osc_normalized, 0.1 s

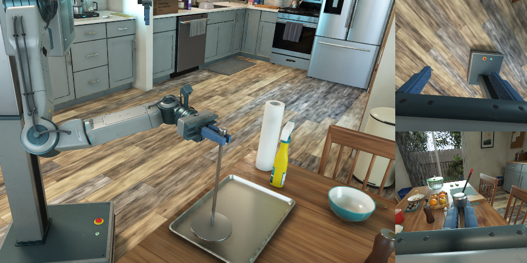R 603 -644 337, 56 -82 -5, -83 -56 0, 9. L 451 377 470, 0 0 -100, 0 -100 0, 110. Camera 379 -1378 728, 18 88 -44, 98 -17 6

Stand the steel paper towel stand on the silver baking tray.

[0.097, 0.077, -0.017, -0.003, 0.000, 0.044, 1.00, 0.000, 0.000, 0.000, 0.000, 0.000, 0.000, -1.00]
